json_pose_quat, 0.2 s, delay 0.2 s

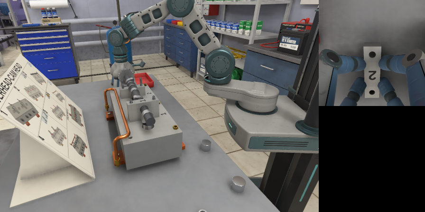R 628 -120 24, 0 0 -100, 38 92 0, 31, tips 0 -24 156, 26 0 157, 0 26 157, -25 0 156. Base. Camera 386 738 413, 8 -88 -47, -100 -8 -3
{"arm": {"position": [0.628, -0.120, 0.024], "rotation": [0.000, 0.196, 0.981, 0.000], "gripper": 0.031, "thumb": [0.000, -0.024, 0.156], "index": [0.026, 0.000, 0.157], "middle": [0.000, 0.026, 0.157], "ring": [-0.025, 0.000, 0.156]}, "base": [0.000, 0.000, 0.000]}

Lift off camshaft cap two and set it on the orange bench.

{"arm": {"rotation": [0.001, 0.196, 0.981, 0.000], "gripper": 0.014, "thumb": [0.000, -0.023, 0.156], "index": [0.027, 0.000, 0.157], "middle": [0.000, 0.027, 0.157], "ring": [-0.026, 0.000, 0.156]}}
